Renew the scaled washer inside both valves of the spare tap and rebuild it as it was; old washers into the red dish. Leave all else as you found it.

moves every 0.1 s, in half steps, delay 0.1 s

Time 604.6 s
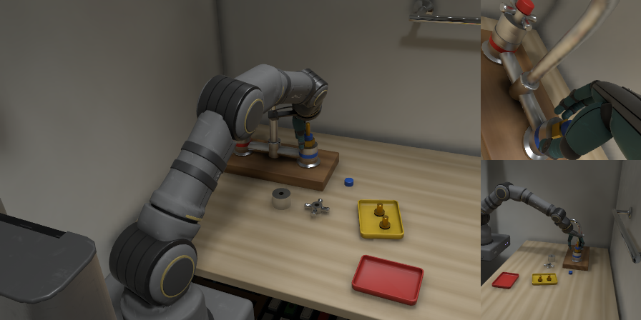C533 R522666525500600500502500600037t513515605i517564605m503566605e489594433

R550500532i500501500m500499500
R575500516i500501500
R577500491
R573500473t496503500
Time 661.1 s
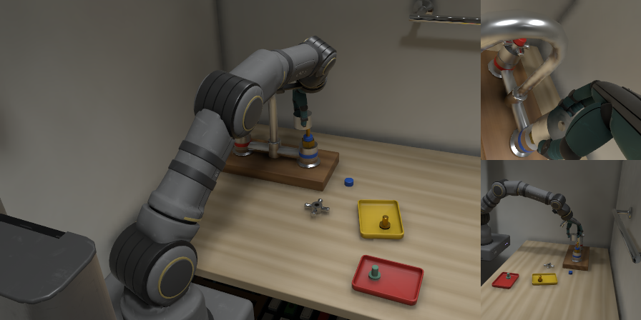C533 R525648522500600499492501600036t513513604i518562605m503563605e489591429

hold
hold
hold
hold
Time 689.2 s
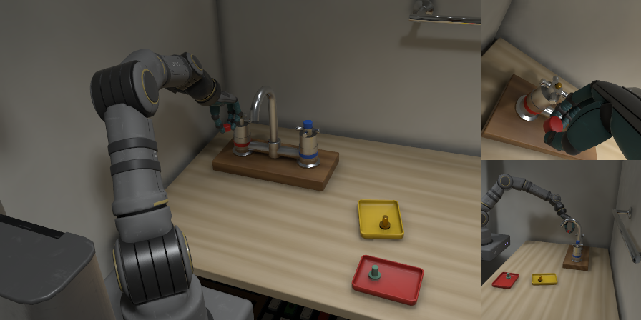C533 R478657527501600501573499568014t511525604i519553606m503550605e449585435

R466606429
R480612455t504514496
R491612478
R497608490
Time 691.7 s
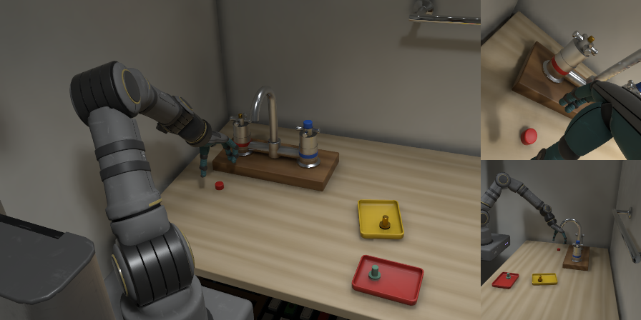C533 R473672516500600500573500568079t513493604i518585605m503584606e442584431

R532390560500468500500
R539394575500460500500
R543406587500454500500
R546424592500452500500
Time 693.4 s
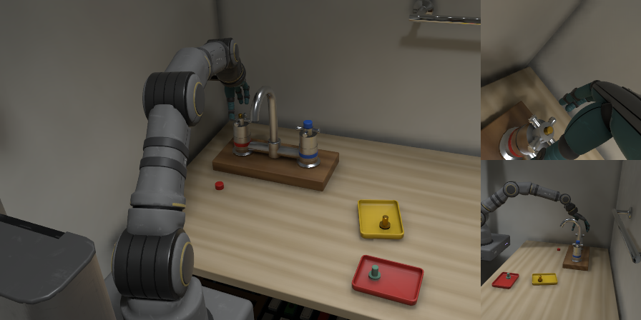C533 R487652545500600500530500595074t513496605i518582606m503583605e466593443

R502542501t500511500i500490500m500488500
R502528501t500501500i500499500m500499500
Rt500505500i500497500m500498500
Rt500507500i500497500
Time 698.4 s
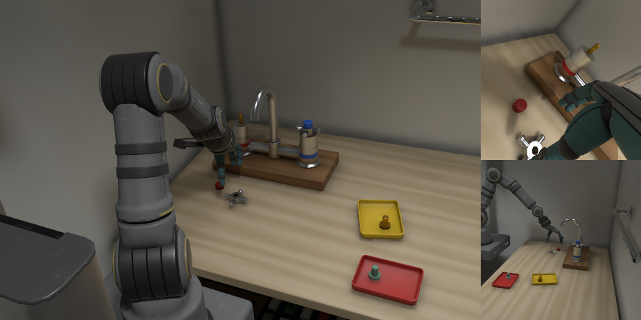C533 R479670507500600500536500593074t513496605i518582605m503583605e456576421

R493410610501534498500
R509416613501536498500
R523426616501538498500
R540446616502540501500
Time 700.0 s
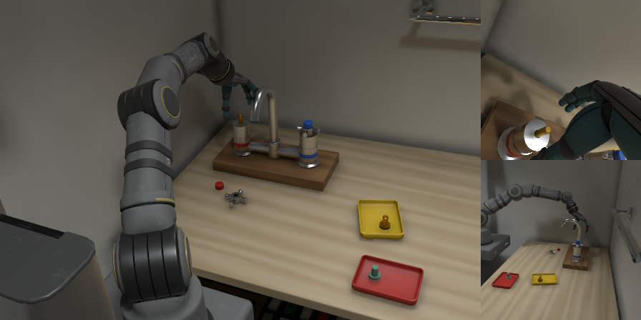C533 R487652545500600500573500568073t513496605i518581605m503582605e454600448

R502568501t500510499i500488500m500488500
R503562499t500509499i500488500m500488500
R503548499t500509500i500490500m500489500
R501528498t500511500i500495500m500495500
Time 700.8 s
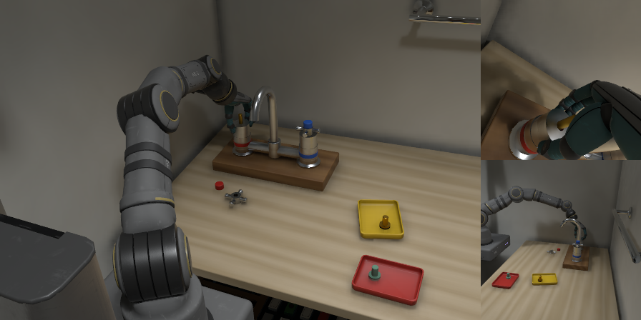C533 R487664545500600500573500568039t513512605i518564606m503564606e453603450

Rt501510499i500492499m500495499
R501498498
R501486498t500510499i499491499m500494499
R500470500
R500440500i499491498
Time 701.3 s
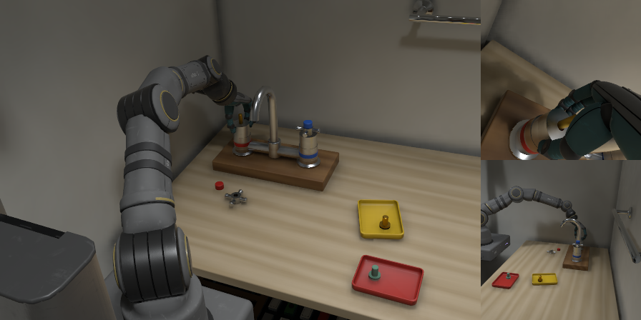C533 R487664545500600500573500568037t513513604i518562606m503563605e453603450

R501414498
R501402498
R498404495500498500500
R487430483500492500500t501509499i500494499m501496499
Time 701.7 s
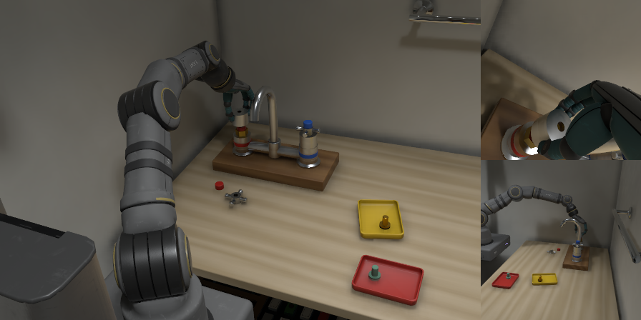C533 R487654545500600500573500568037t512513605i518561605m503562605e454601449

R471458467500482500500t501508499i500495499m501497499
R450494444500470500500t501510499i500494499
R432526423500460500500t500511499m500496499
R422556413500454500500t500512498i499493499
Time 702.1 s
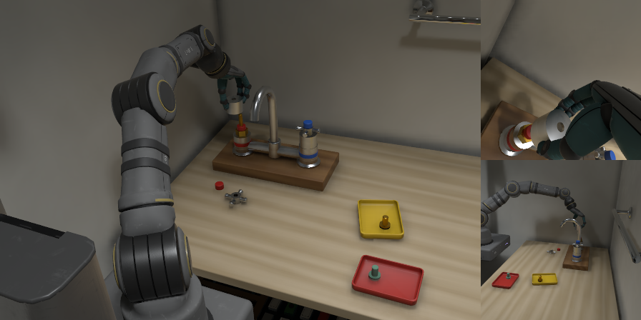C533 R484646542500600500568500573037t513512605i518561605m504562605e452593444

R419580410500452500500
R420594413498452499500
R422602413497454501500t501509499i500494499
R422604415497454501500t501510499i500493499
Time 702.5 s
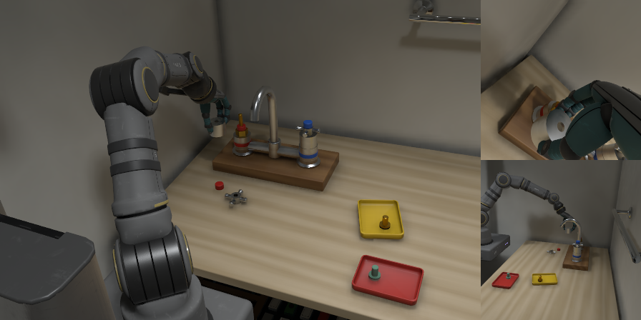C533 R472656529501600501548499588037t513513604i517561605m503562605e449582431

R427606419497456501500t501511499
R439608432500464500500
R455606448500474500500
R473592467500484500500t500508499i500495499m500497499
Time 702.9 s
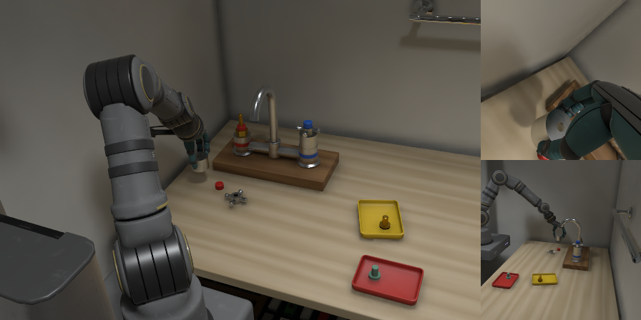C533 R460672517500600500526500596037t513512605i518561606m503562605e449580427

R489570483
R496542494
R501522498
R502506501499500502500
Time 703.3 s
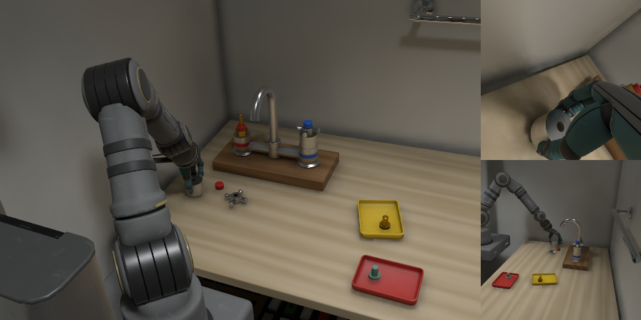C533 R457685512501600500520500598037t513512605i518561606m503562605e447583431

hold
hold
hold
hold
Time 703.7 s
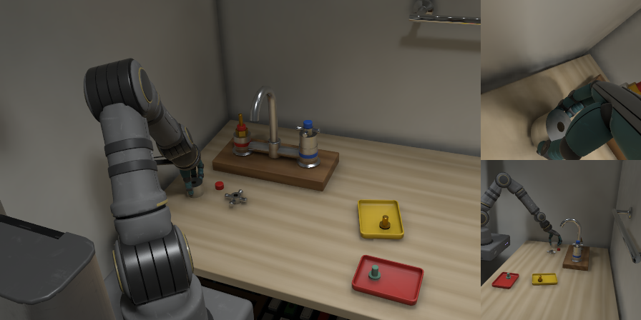C533 R457685513500600500520500598037t513512604i518561605m503562605e447583431

R501500498500502500500t500506500i499497500m500498500
R501500498500504500500t500502500i500499500m500499500
Rt500499500i500501500m500501500
R502502501t500499500i500501500m500501500
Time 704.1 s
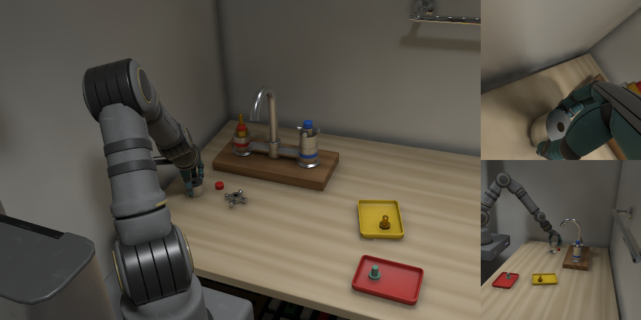C533 R457685512500600500521500598038t513511605i518562606m503562605e447583431

Rt500498500i500502500m500502500
R504498501t500498500i500503500m500503500
R515486499500504500500t500494500i500507500m500507500
R529470497500510500500t500490500i500513500m500512500
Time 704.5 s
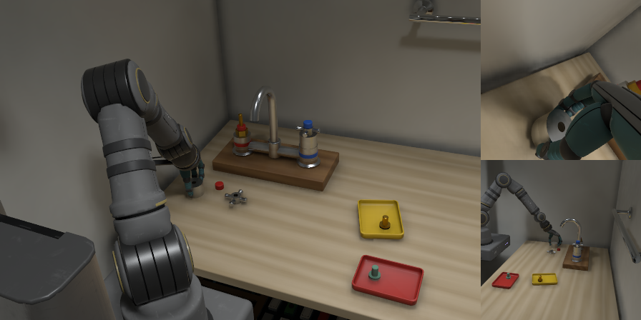C533 R457686513500600500521500598043t513509605i518564606m503565605e446583432

R556442498500522500500i500512500m500512500
R577418499500532500500t500495500
R594400505500542500500
R599394514500546500500
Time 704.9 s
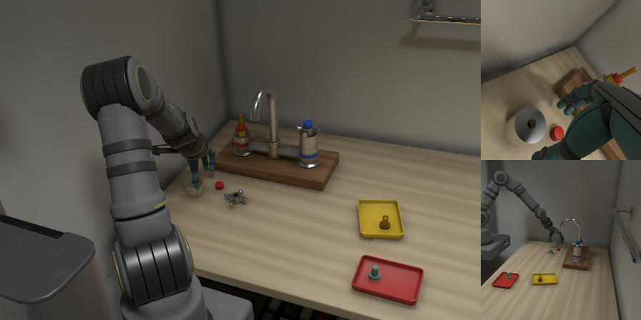C533 R465677512500600500532500595064t512500605i518577606m503577605e448581428

R598390528500548500500
R594392541500550500500t500501500
R585400560500550500500
R571416576500552500500
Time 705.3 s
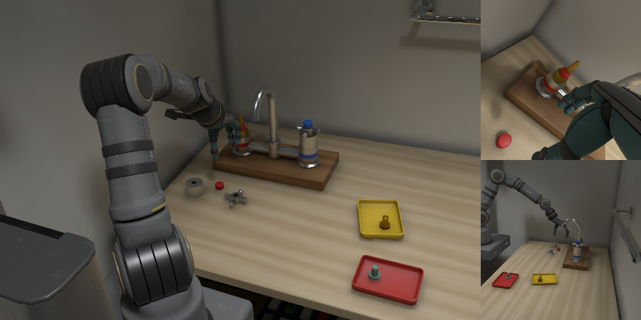C533 R480660517500600500555500583064t512501605i518577606m503578605e449579425

R553442591501552498500
R536466602501552498500
R520486607501550498500
R506496604503548499500
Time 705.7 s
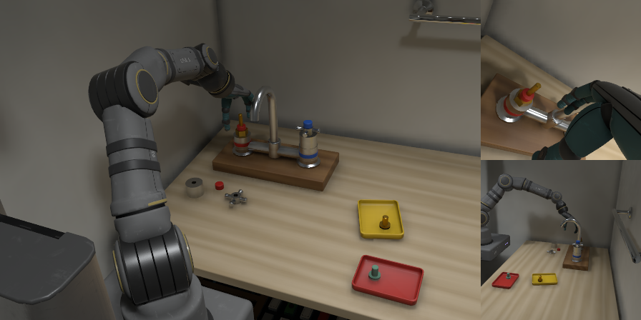C533 R488651531500600500576500565064t512501605i518577606m503578605e448586436

R497500588502540501500
R494500566502530501500
R495500539502518501500
hold
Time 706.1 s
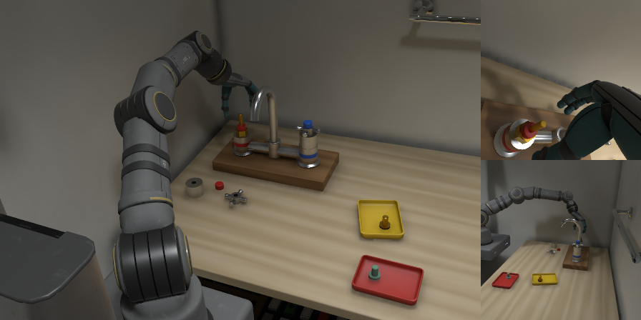C533 R488651544500600500588500547064t512501605i518577606m503578605e451604451

hold
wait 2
R500498500
R500502500t500502500i500499500m500497500
R501520496t500507500i500493500m500492500
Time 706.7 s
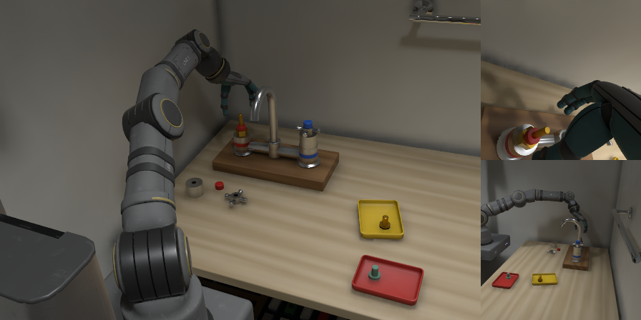C533 R488651545500600500589500545064t512501605i518577606m503578605e453609453

R503542492t500511500i500490500m500488500
R503564491t500511500i500490500
R503576492t500503500i500497500
R501570496t500503500i500497500
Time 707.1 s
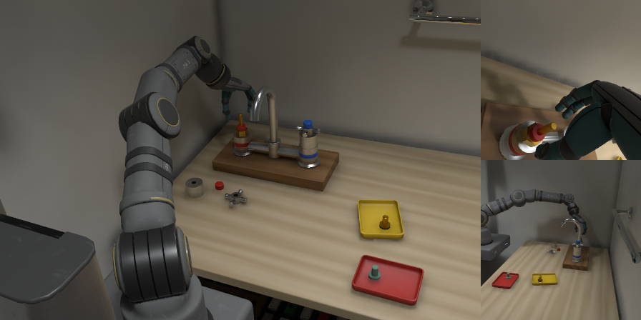C533 R488656545500600500589500545045t513510605i518568606m503568605e451609453

R501554498i500497500m500499500
R503532499t500506499i499494499m500497499
Rt500499500i500499500m500499500
Rt500501500
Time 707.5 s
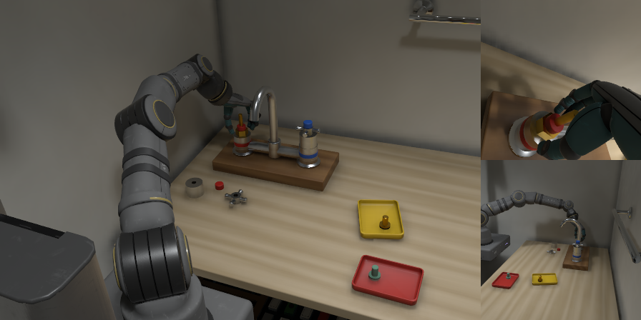C533 R488666544500600500589500545039t513513605i518564606m503565605e450610453

Rt500499500i500502500
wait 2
Rt500506500i500494500m500494500
Rt500511500i500488500m500488500
Rt500512500i500488500m500488500
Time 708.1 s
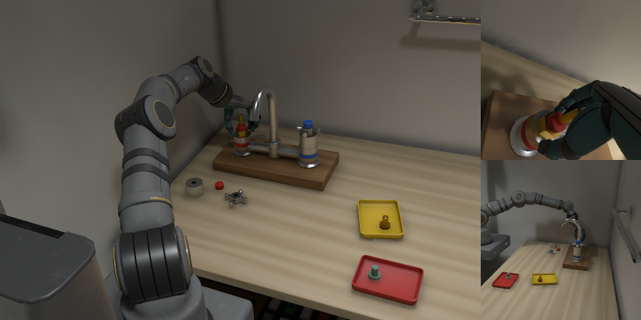C533 R488667544500600500589500545037t513514604i518564605m503564605e450610453

Rt500506500i500494500m500497500
Rt501511497i500492497m501499498
Rt504530486i499479491m501494495
Rt505539478i499472487m501488494
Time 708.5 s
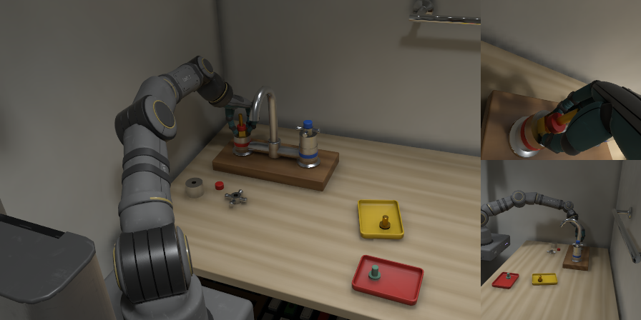C533 R488667544500600500589500545022t513523605i518558606m503556605e450610453

Rt504532484i499476490m500491496
Rt505533484i499473489m500489496
hold
Rt505537480i497470487m501489496
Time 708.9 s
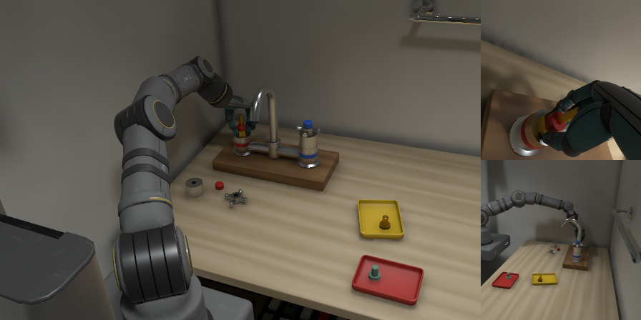C533 R488667544500600500590500544018t513524604i519558605m503553604e449610453

Rt506541475i498468484m501488495
Rt507544471i499465482m501487494
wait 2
R502498501500484500500t507542474i499466483m502488495
R502498501500470500500t506536480i499470486m502490496
R502498501500456500500t506535482i499472488m502491497
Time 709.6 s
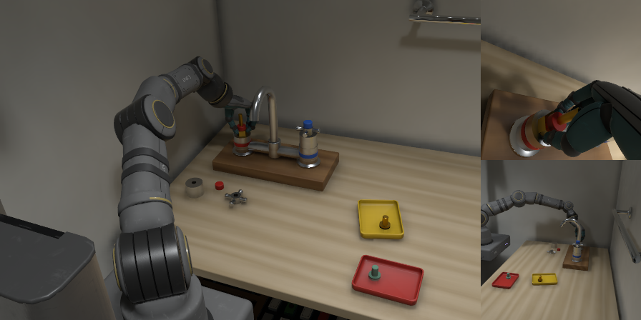C533 R488667544500600500588500547018t513524604i518558605m502552604e449610453

R501498503500452500500t505539477i499469485m501490496
R501498503500448500500t504542473i499467483m501490495
R501498504500448500500t503543472i499466482
R501500504500448500500t501543473
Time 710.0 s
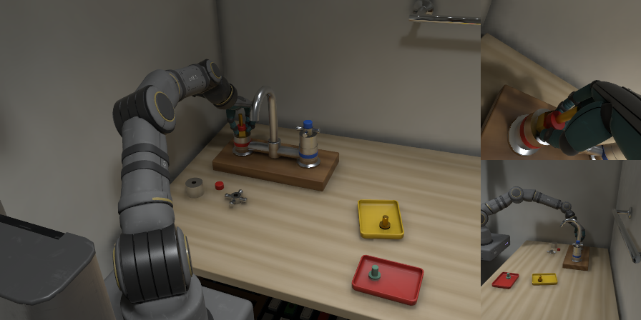C533 R488667544500600500574500567017t518524604i517558605m502550604e451604450

R501500504502448501500m501492496
R498498506501448503500
R498498506501446503500
R498498506500446500500t496542473m502494497
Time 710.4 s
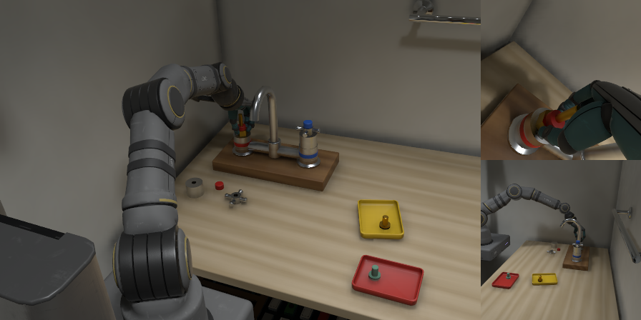C533 R489667544500600500554500584016t521525604i516558605m502548603e456599448

R498498506500450500500t495541474
R496498505500462500500
Rt494541474i500466483
hold
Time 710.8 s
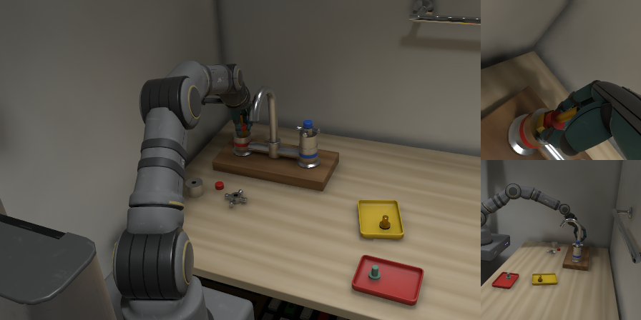C533 R489667544501600500533500594018t515524604i517558605m503552604e463597446

Rt503541475i498468484m501488495
Rt508534482i497473487m500488495
Rt513530486i497477489
R503498499500500500500t516533484i496476489m500487495
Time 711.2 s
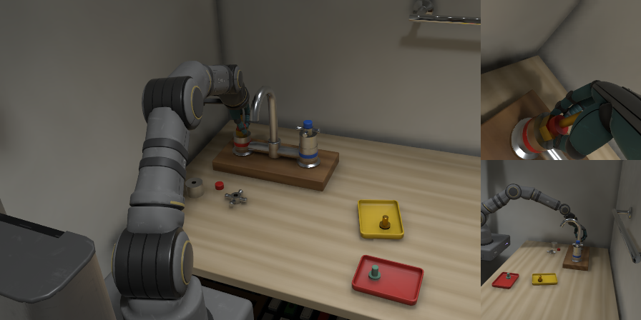C533 R488667545500600500530500595015t500527601i520554605m504555605e465597446

Rt516534483i497475488
Rt516535482i499474488
hold
hold
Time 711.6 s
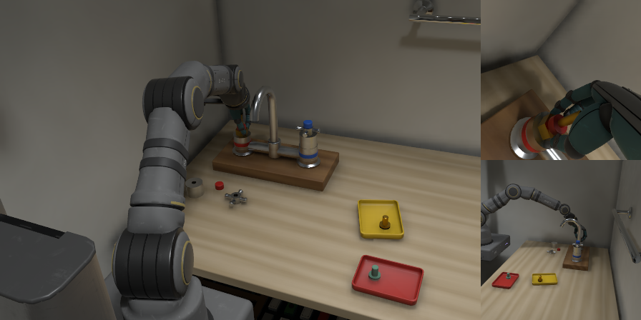C533 R488667545500600501530499595016t503525602i521554605m503554604e465597446

R503498497500502500500t511525490i497483493m500492497
R506498496500504500500t503506499i500496499m500498500
Rt500499500i501500500m500501500
Rt499499500i501501500m500502500
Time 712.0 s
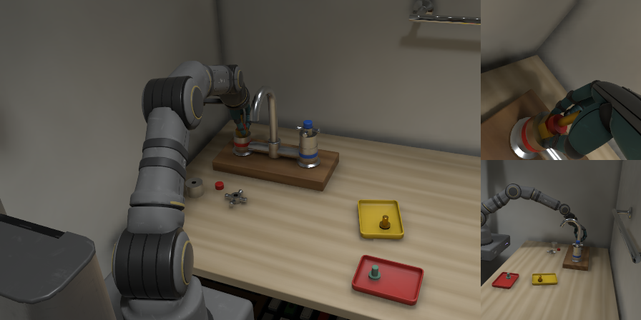C533 R488667545500600501531499595018t504524603i520556605m503554605e464597446

Rt499499500i500501500m500502500
Rt499498500i500501500m500502500
Rt502492500i499506500m500506500
R497500501499504502500t506491501i498509500m500507500
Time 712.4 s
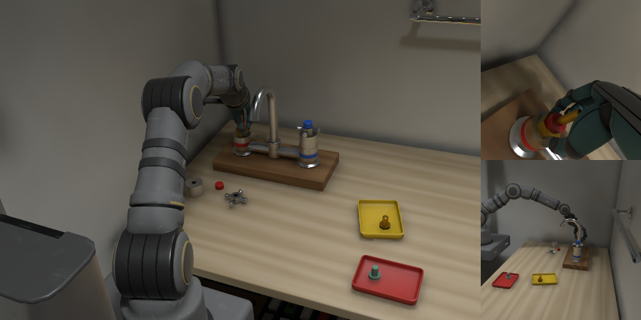C533 R488667545500600501531499595023t503522603i521558605m503557605e464597446

R476498521499516502500t507493501i497509499
R458496542500532500500t507497501i497503500
R475494542500546500500i498498500
R510496525501552498500
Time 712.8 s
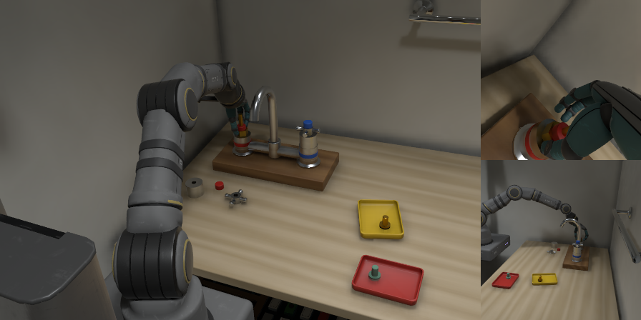C533 R485666548500600500540500592038t510515604i518567605m503563605e462599448

R548496491501554498500
R563498461500550500500t501500500
R555498441500538500500t499501500
R537498432t495504500
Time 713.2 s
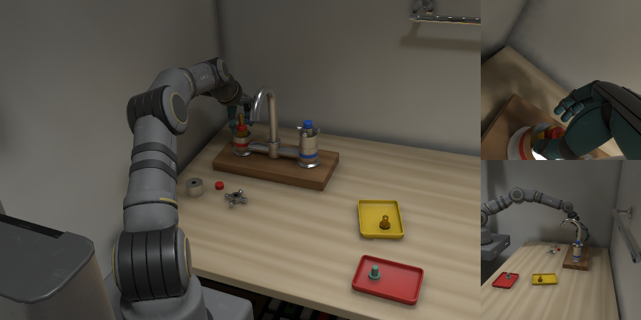C533 R489666547500600500564500577041t517510605i518564605m503563605e456604451

R500498447t495507500
R463500472t498504500
R440500507t500501500
R434500536
